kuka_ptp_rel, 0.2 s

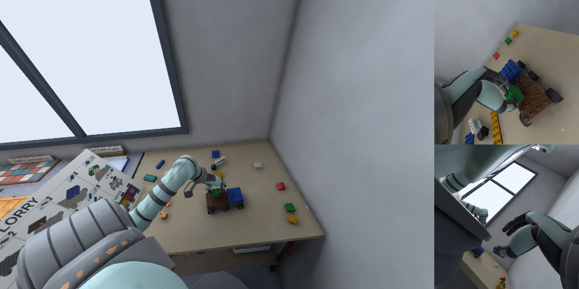R joints -33 33 -11 136 136 -58 -81, 198 -102 156, 29 82 -50, 17 47 87, 35, tips 13 16 104, 18 63 106, 4 64 105. L joints -5 31 12 125 83 -98 -2, 359 316 72, 6 4 -100, -75 66 -2, 26, tips 13 -19 104, 20 -58 105, 5 -58 104. Torso joints 283. Base. Head 40 35. Camera 103 57 623, 58 53 -63, 64 -77 -5

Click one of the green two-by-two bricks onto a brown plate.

R: PTP_REL {A1 0.06, A2 0.00, A3 -0.04, A4 -0.01, A5 -0.07, A6 0.06, A7 0.05}
R: GRIP(34.9)
L: PTP_REL {A1 -1.44, A2 -2.24, A3 0.09, A4 1.82, A5 -4.40, A6 2.55, A7 -4.19}
L: GRIP(11.8)
L: SET_thumb({thumb_x -2.2, thumb_y 0.1, thumb_z 1.1})
